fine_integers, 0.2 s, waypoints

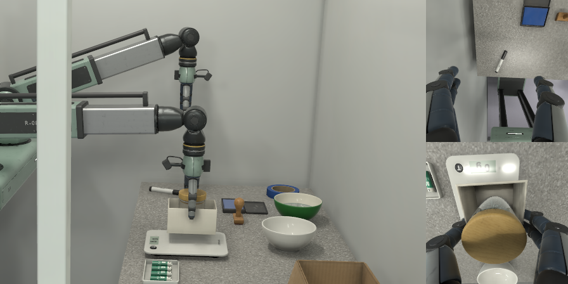R 638 -202 108, 0 0 -100, -1 100 0, 83, tips 0 -54 146, 12 46 147, -12 46 147. L 615 285 289, 0 0 -100, 0 -100 0, 126, tips 0 75 145, 12 -74 147, -12 -74 147. Camera 595 -1936 672, 5 98 -21, 100 -4 5
63805,-20246,10770,-207,31399,47,8337,0,-5416,14596,1151,4623,14667,-1152,4638,14672,61522,28510,28949,31415,1,-8,12610,0,7515,14544,1152,-7410,14652,-1151,-7410,14652

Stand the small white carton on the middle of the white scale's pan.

64457,-23092,9972,16,31386,-32,6886,0,-4001,14611,1151,3348,14594,-1152,3362,14592,61447,28583,28942,31417,-1,-3,12610,0,7516,14543,1151,-7410,14652,-1152,-7410,14652
